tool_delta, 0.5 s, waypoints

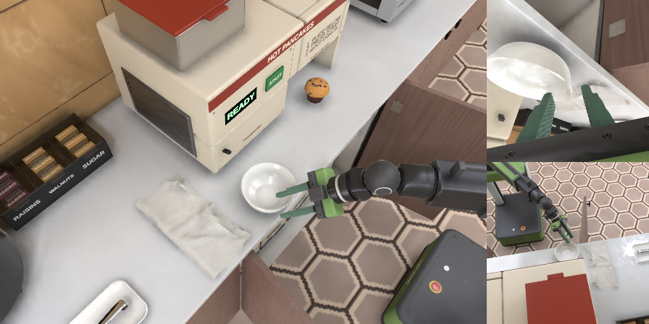R 110 869 441, -74 67 9, 19 33 -92, 41. Camera 953, 1 84 55, 100 -1 0

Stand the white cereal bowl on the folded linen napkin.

R515504537489522500492
